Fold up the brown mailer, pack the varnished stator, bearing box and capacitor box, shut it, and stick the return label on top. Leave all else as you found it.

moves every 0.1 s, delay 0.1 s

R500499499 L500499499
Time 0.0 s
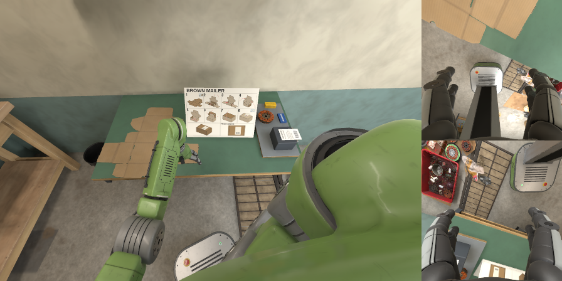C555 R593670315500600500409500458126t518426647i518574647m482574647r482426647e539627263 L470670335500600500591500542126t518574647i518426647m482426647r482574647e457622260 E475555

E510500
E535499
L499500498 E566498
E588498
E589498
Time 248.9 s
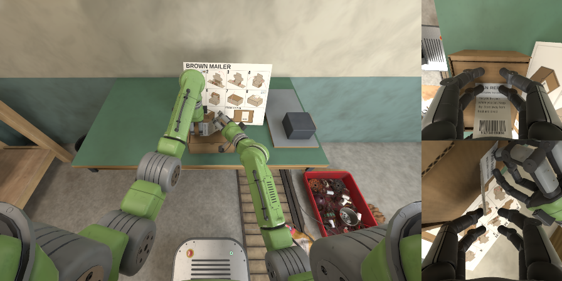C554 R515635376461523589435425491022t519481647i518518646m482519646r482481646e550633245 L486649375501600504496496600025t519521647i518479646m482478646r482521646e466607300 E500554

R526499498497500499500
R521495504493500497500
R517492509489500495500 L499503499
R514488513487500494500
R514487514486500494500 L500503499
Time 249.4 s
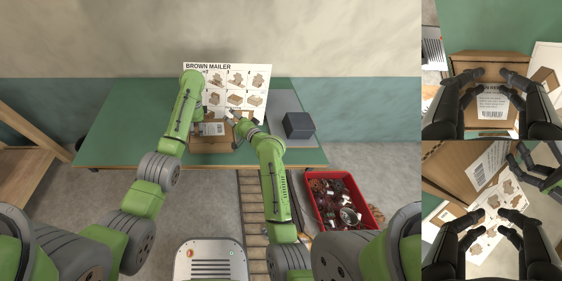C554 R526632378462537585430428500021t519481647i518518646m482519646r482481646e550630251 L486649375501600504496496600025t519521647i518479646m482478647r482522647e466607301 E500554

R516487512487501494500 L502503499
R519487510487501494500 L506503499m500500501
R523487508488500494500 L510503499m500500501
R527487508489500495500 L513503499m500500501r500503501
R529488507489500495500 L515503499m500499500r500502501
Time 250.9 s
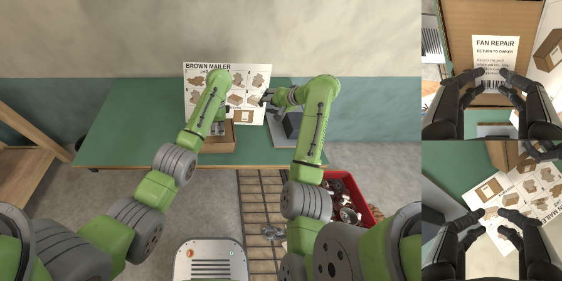C554 R561621384474576560418449528021t519481647i518518646m482519646r482481646e560609280 L508649375500600504496496600025t519521647i518479646m482479647r482521647e477602303 E500554

hold
hold
Lt499501500
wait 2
R500500499
R500501500
Lt501500500
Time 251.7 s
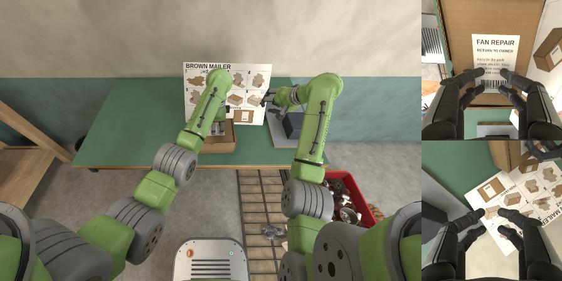C554 R562621384474576559418450528021t519481647i518518646m482519646r482481646e560609281 L508649375500600504496496600026t518522646i518479646m482479647r482521647e477602303 E500554

hold
R499499499
hold
Rt500494500i500506500m500506500r500494500 L499497498t500506500i500493500m500492500r500509501
Rt500489500i500512500m500512500r500489500 L499487498t500511500i500488500m500485500r500517501
Rt500484500i500516500m500516500r500484500 L499478499t500515500i500484500m500482500r500521500
Rt500486500i500515500m500514500r500486500 L499475499m500489500r500511499
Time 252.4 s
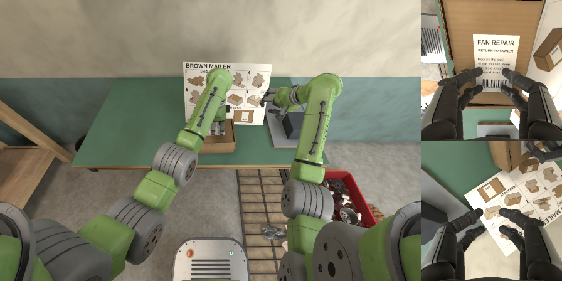C554 R562622384474576559418450528037t519473647i518526646m482526646r482474646e560609280 L508646375500600503496497600042t519530647i518471646m482469647r482532648e477599303 E500554

Rt500492500m500509500 L497479498501500500500r500503499
L493482498503500500500m500499500
L486485497504500500500
L478486496504500500500
L469487495504500500500
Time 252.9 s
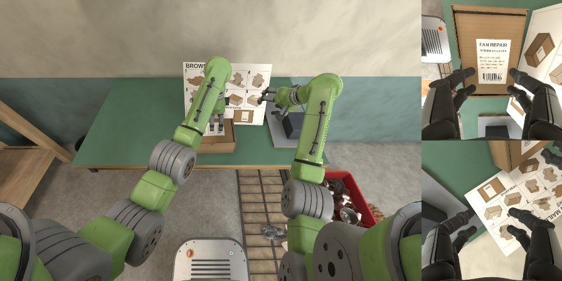C554 R562621384474576559418450528060t519463647i518538646m482537646r482462646e560609280 L504636374500600508496492600059t519538646i518463646m482462647r482539647e475598301 E500554

L461488495504500500500
L453489494504500501500
L446490493504500501500
L439492492504500501500
L432493491504500500500
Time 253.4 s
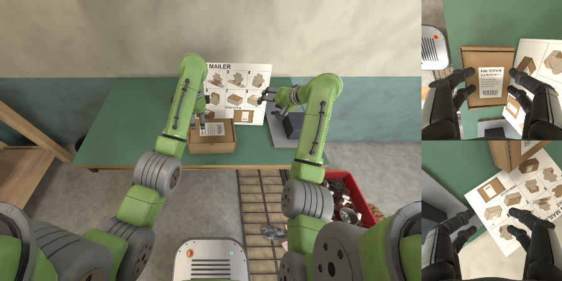C554 R562621384474576559418450528060t519463647i518538646m482537646r482462646e560609280 L482630372500599516496484599059t519538646i518462646m482462647r482539647e463602294 E500554

Re500501501 L426494491504500500500e468503483
L421495490504500501500
L427497491504500501500
L442499492
L464499495501500501500
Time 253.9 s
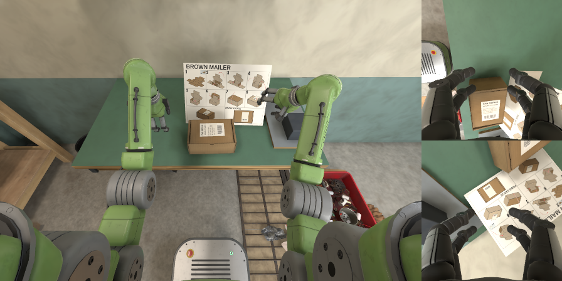C554 R562622384474576559418450528060t519463647i518538646m482537646r482462646e561610281 L446629368500597524496476597059t519538646i518462646m482462647r482539647e449606286 E500554

L484499498
hold
hold
hold
hold
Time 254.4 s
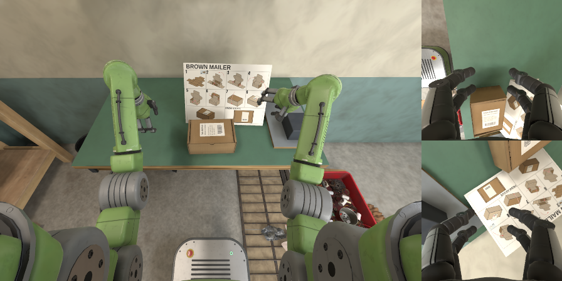C554 R562622384474576559418450528060t519463647i518538646m482537646r482462646e560610281 L439629368500597524497476597059t519538646i518462646m482462647r482539647e447606286 E500554

hold
R500499498 L501499499
L502499499
hold
R500499499
hold
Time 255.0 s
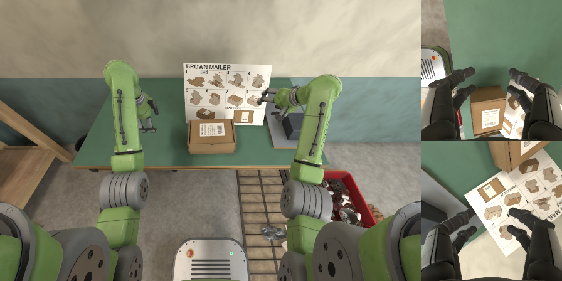C554 R562622384474576559418450528060t519463647i518538646m482537646r482462646e560610280 L440629368499597524497476597059t519538646i518462646m482462647r482539647e447606286 E500554

hold
hold
hold
hold
hold
